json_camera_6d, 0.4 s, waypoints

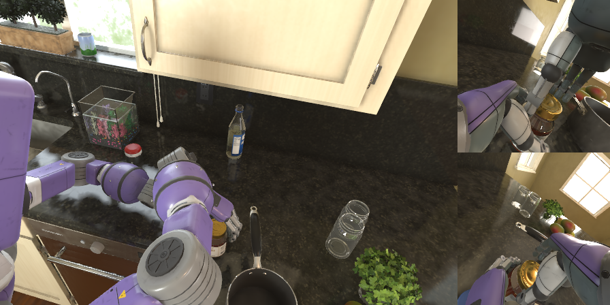R -32 200 751, -9 78 61, 96 24 -17, 78, tips 19 3 125, 21 95 125, 4 95 125, -13 96 122. L -35 248 785, 46 87 -20, -81 31 -50, 77, tips 14 0 124, 21 -92 126, 4 -93 125, -13 -93 122. Camera 726, 9 -78 -62
{"right": {"position": [-0.032, 0.200, 0.751], "rotation": [0.280, -0.573, 0.770, 0.956, 0.238, -0.171], "gripper": 0.078, "thumb": [0.019, 0.003, 0.125], "index": [0.021, 0.095, 0.125], "middle": [0.004, 0.095, 0.125], "ring": [-0.013, 0.096, 0.122]}, "left": {"position": [-0.035, 0.248, 0.785], "rotation": [0.372, -0.391, -0.842, -0.807, 0.311, -0.501], "gripper": 0.077, "thumb": [0.014, 0.000, 0.124], "index": [0.021, -0.092, 0.126], "middle": [0.004, -0.093, 0.125], "ring": [-0.013, -0.093, 0.122]}}

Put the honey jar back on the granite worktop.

{"right": {"position": [-0.034, 0.201, 0.751], "rotation": [-0.009, -0.620, 0.784, 0.996, 0.061, 0.060], "gripper": 0.084, "thumb": [0.013, -0.003, 0.124], "index": [0.021, 0.095, 0.125], "middle": [0.004, 0.095, 0.125], "ring": [-0.013, 0.096, 0.122]}, "left": {"position": [-0.034, 0.247, 0.785], "rotation": [0.374, -0.390, -0.841, -0.809, 0.307, -0.502], "gripper": 0.076, "thumb": [0.015, -0.001, 0.124], "index": [0.021, -0.092, 0.125], "middle": [0.004, -0.093, 0.125], "ring": [-0.013, -0.093, 0.122]}}
